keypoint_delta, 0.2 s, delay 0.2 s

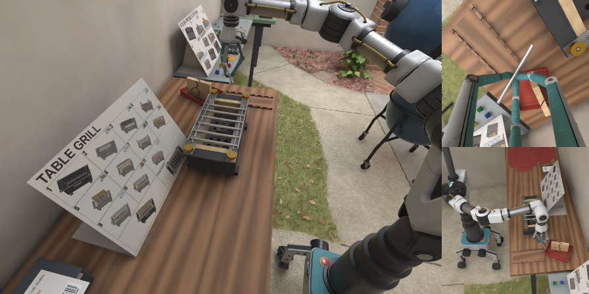R 45 458 929, 0 100 2, -99 0 -13, 5, tips 0 -14 200, 6 4 199, -4 4 200. Base. Camera 1462, 2 70 71, 100 -3 0

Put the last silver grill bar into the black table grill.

R500475397480500516503500492t500505498i494496497m507494497 B500500500
